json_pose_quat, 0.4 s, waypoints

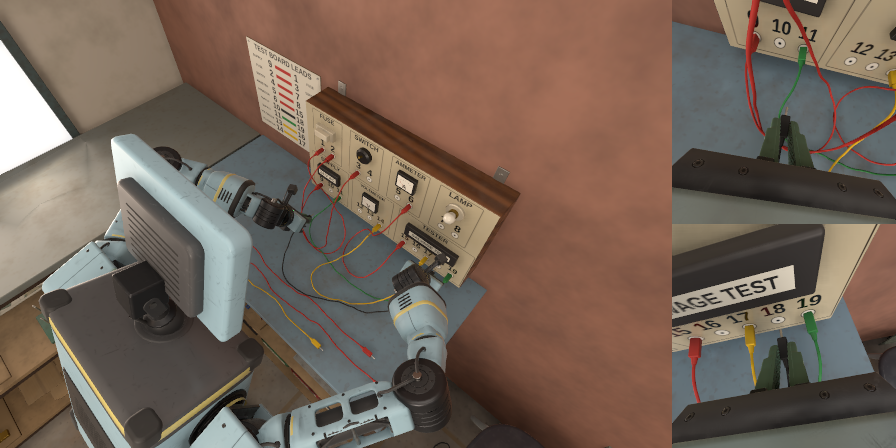R 697 -262 102, 66 0 -75, 0 -100 0, 12. L 598 161 108, 66 0 -76, -1 -100 -1, 12. Base. Camera 113 -419 1099, 44 40 -81, 68 -74 0
{"right": {"position": [0.697, -0.262, 0.102], "rotation": [0.001, 0.937, -0.001, 0.350], "gripper": 0.012}, "left": {"position": [0.598, 0.161, 0.108], "rotation": [0.004, -0.937, 0.007, -0.350], "gripper": 0.012}, "base": [0.000, 0.000, 0.000]}

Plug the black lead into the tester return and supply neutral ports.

{"right": {"rotation": [0.001, 0.936, -0.004, 0.352], "gripper": 0.000}, "left": {"position": [0.655, 0.173, 0.108], "rotation": [0.005, -0.937, 0.002, -0.349], "gripper": 0.000}}
